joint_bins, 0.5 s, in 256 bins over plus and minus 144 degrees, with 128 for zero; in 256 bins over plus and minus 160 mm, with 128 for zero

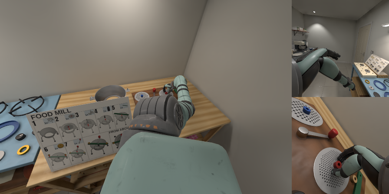R joints -30 39 76 54 85 -71 -26, -55 -795 27, 1 0 -100, 66 -75 1, 31, tips 13 17 104, 18 61 105, 4 61 105. L joints 29 123 18 132 -121 70 -72, 388 249 586, 70 -47 -54, -67 -69 -27, 81, tips 13 10 103, 18 -89 104, 3 -89 105. Torso joints 350. Base. Head -80 43. Camera 21 -83 626, 10 -72 -69, -98 -17 3

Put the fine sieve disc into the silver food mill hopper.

128 128 128 128 128 128 128 50 128 130 128 128 124 128 128 123 128 128 128 128 128 128 128 128 255 128 128 128 128 128 128 128 128 128 128 128 128 128 128 128
